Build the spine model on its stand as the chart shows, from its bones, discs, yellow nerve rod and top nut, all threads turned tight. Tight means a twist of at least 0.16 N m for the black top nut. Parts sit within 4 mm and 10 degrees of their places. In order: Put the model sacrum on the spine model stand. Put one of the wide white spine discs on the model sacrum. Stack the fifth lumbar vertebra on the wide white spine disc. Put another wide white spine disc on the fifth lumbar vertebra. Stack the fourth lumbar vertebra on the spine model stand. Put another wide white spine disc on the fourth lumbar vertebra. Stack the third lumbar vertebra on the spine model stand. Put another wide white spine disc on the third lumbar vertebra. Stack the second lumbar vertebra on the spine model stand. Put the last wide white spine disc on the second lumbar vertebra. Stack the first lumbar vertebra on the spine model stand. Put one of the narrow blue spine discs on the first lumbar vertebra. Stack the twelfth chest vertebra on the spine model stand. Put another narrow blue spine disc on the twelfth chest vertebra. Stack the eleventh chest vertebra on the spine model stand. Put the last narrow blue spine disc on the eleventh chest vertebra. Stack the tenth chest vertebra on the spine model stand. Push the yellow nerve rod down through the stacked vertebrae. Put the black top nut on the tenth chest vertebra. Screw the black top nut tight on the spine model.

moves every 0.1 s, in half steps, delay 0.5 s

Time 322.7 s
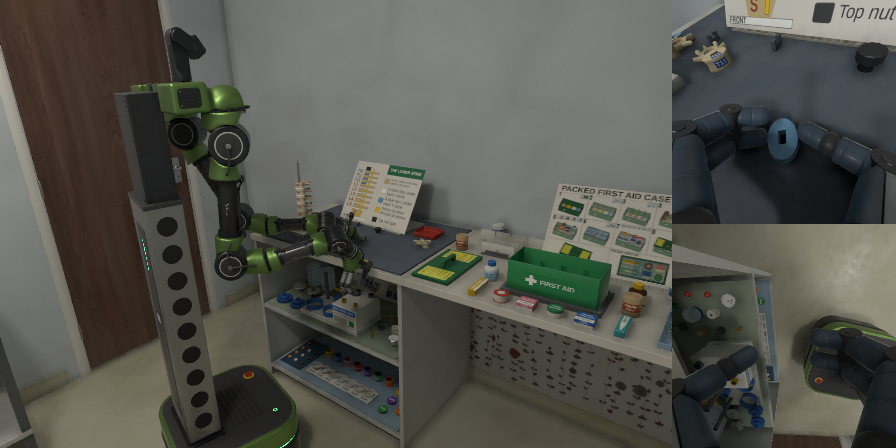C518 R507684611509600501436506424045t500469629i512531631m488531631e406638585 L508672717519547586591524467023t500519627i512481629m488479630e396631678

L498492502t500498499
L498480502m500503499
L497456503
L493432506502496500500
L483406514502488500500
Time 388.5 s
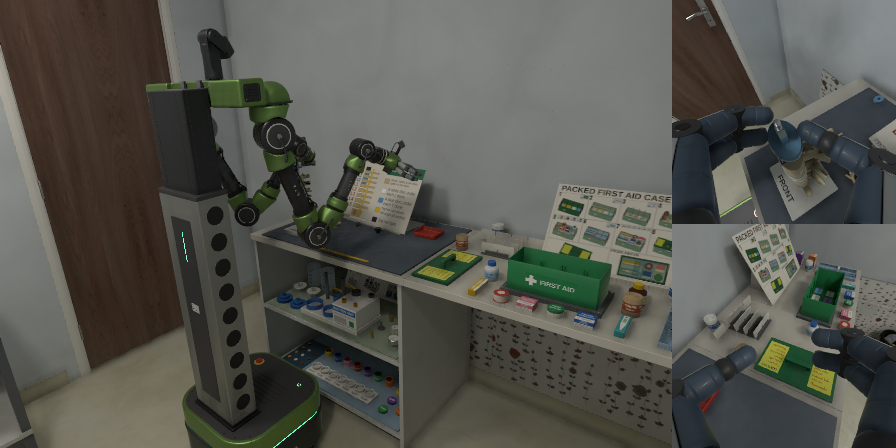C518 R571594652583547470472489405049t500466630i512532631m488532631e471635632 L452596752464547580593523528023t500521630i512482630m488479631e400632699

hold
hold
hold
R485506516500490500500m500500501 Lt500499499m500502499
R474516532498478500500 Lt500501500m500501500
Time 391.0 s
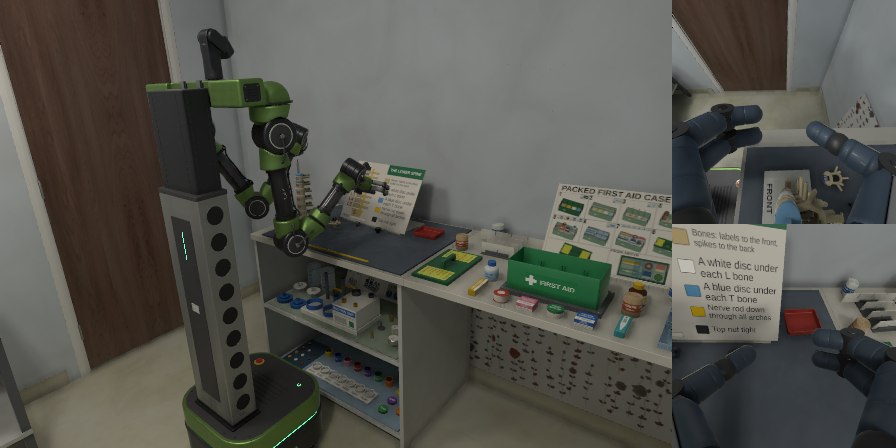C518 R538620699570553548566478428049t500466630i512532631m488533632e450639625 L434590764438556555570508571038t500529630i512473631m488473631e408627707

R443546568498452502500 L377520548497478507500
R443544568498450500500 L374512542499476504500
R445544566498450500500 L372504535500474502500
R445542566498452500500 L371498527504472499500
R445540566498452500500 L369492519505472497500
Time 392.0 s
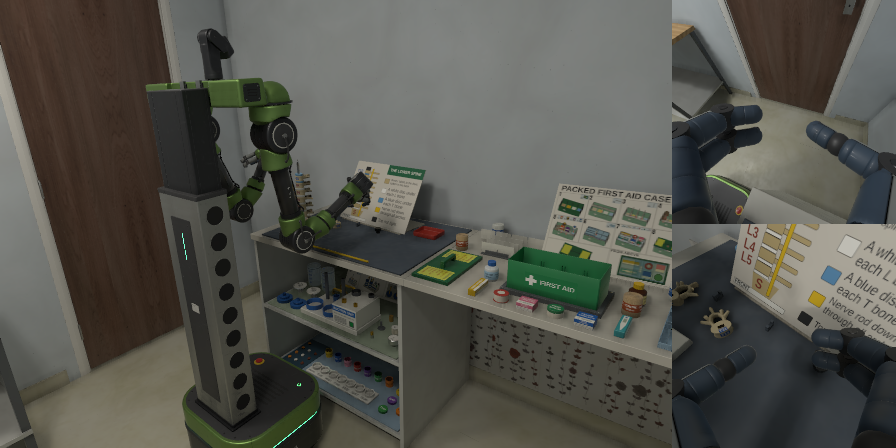C518 R513640729522556580597479488049t500466630i512532631m488533632e456638630 L385598788418550527539514591038t500529630i512473631m488473631e386634718

R441550556498460502500 L382496506504476501500
R451550548498470500500 L401498506504480501500
R470538529498482500500 L435498502
L467498499
R494506501
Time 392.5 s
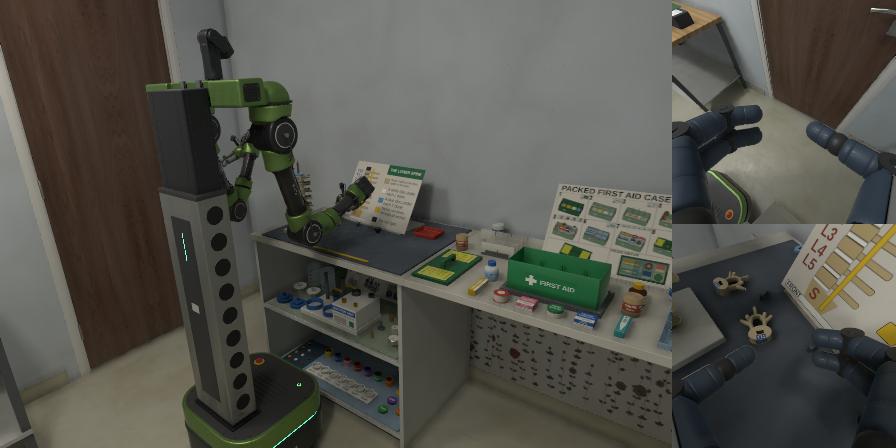C518 R500649743493557582596480522049t500466630i512532631m488533632e462636639 L357596791415552511519510598038t500529630i512473631m488473631e378634721

L497498497500500500500
hold
hold
hold
hold
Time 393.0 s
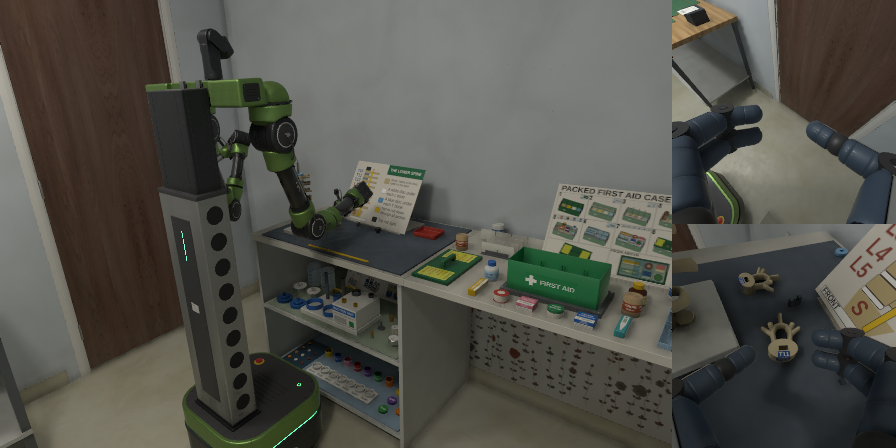C518 R492657751478557579590481538049t500466630i512532631m488533632e466633647 L342596792415552503508508599038t500529630i512473631m488473631e372635723

R503500497 L502498498
hold
L501500496
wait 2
L500498498
hold
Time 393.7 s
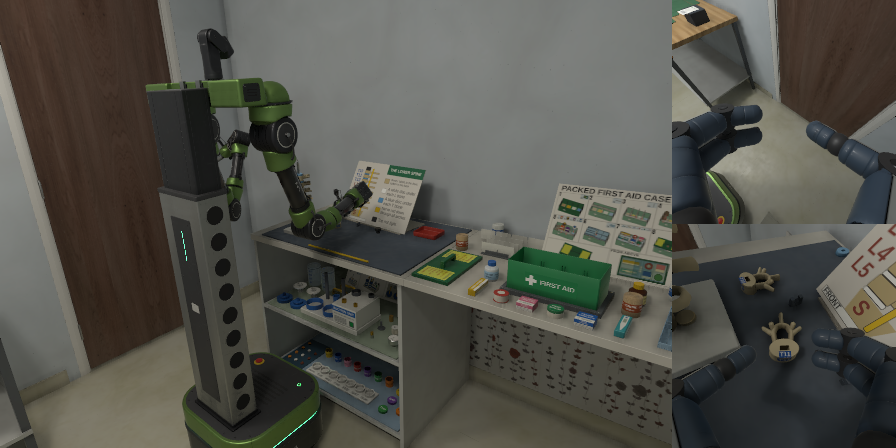C518 R492657750478557579590481538049t500466630i512532631m488533632e466633647 L342596792415552503508508599038t500529630i512473631m488473631e372635723

R498508502500502500500
R494524511500504500500
R493540522500506500500
R492550528
R492550528
R493544524
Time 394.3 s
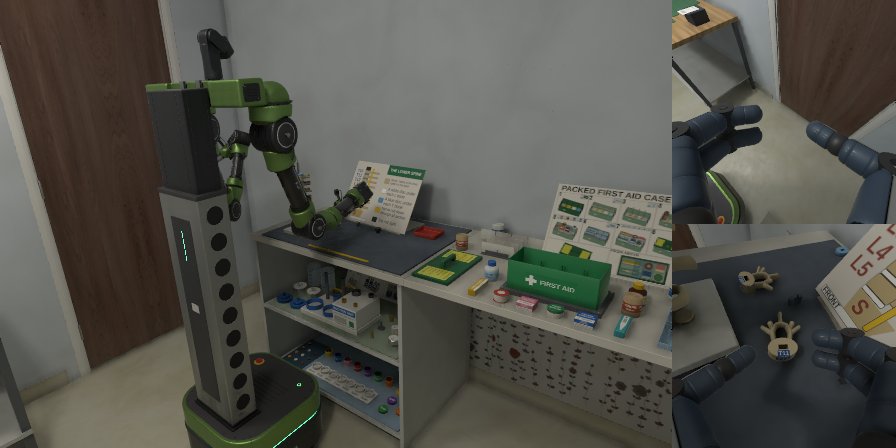C518 R493657750478557579590481538049t500466630i512532631m488533632e466633647 L342596791415552503508508599038t500529630i512473631m488473631e372635723

R494534518
R496524511
R497516505
hold
hold
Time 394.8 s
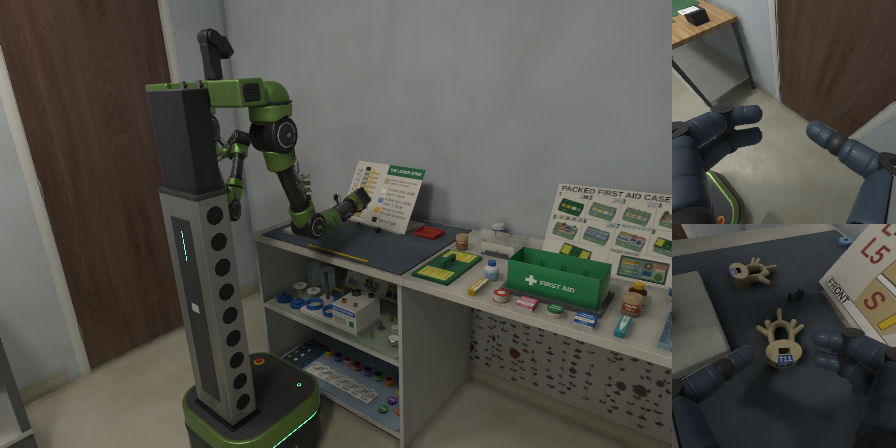C518 R491665755480557579591481536049t500466630i512532631m488533632e466633648 L342596792415552503508508599038t500529630i512473631m488473631e372635723

hold
hold
Rt500508500i500492500m500492499
Rt500512500i500488500m500488499
hold
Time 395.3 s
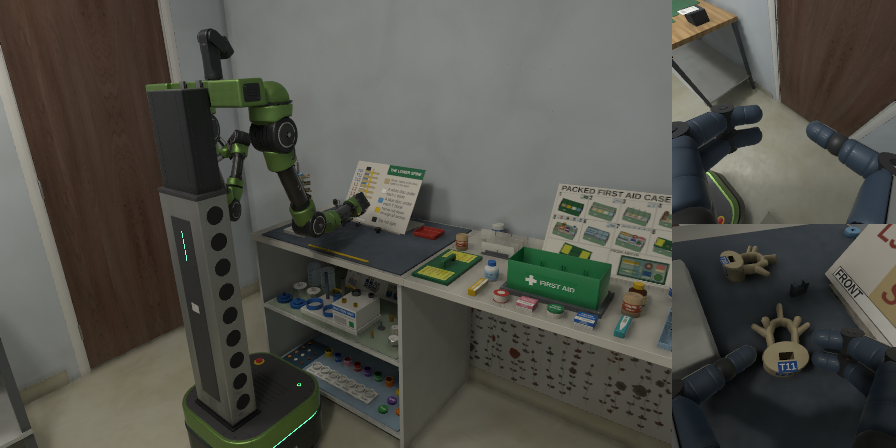C518 R491670758481557579591481536049t500466630i512532631m488533632e466632650 L342596792415552503508508599038t500529630i512473631m488473631e372635723

Rt500503499i500494499m500498499
Rt500502498i500501499m500497498
Rt500504497i500500499m500495497
Rt500506496i500499498m500493497
Ri500498499
Rt500506498i500498499
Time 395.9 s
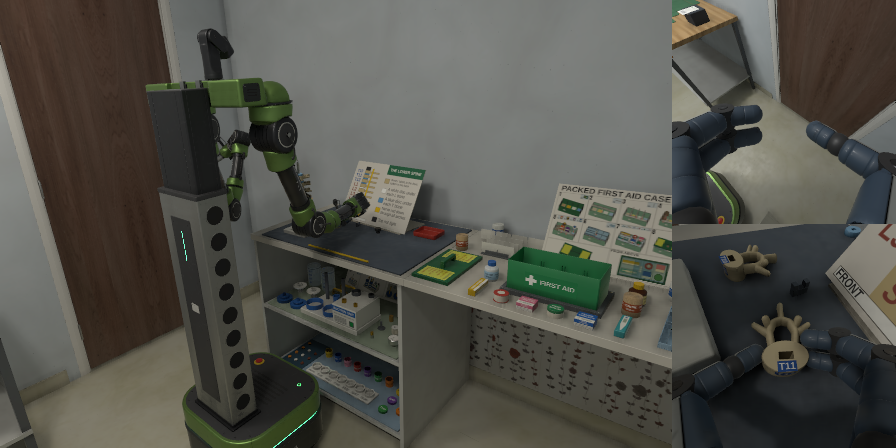C518 R491671758481558579591481536033t500474631i512523631m488526632e466632650 L342596792415552503508508599038t500529630i512473631m488473631e372635723

Rt500505499
hold
hold
R500490500
R500480500
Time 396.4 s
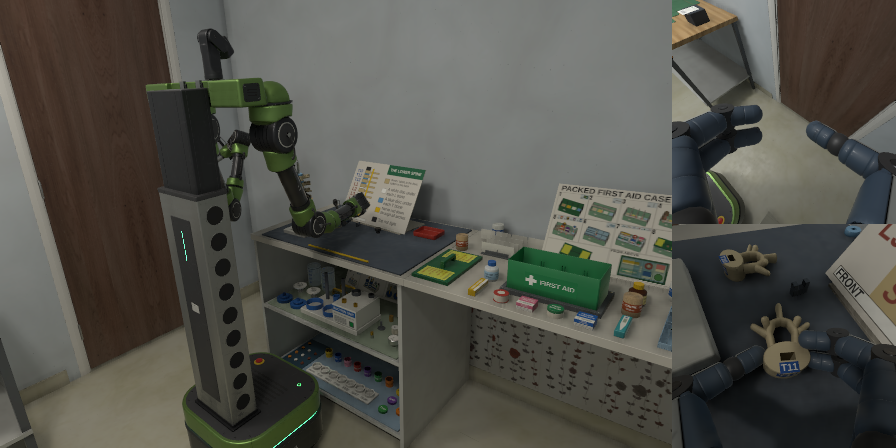C518 R491671758481558579591481536031t500476628i512521629m488527631e466632650 L342596792415552503508508599038t500529630i512473631m488473631e372635723

R500458500500502500500
R503436503500504498500
R507410513494510493500
R512392524489516488500
R514382534486526485500
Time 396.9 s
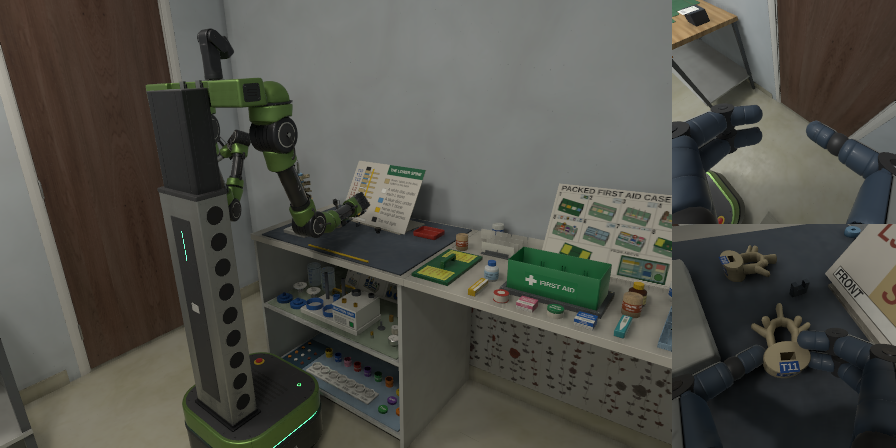C518 R491670758481558579591481536030t500476629i512520629m488527631e466632650 L342596792415552503508508599038t500529630i512473631m488473631e372635723

R513378540486534483500
R513378538486538483500
R510378537488540484500
R505378534491542486500
R501378533493544487500
